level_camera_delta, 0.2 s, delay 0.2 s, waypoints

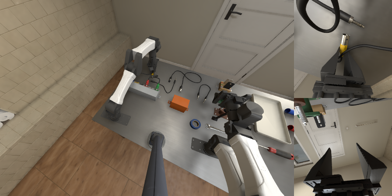R 446 485 311, 26 10 96, -97 4 25, 75. L 48 613 619, 10 99 -9, -97 12 22, 18. Camera 630, 0 85 52, 100 0 0

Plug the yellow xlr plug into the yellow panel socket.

L499492500500500500490
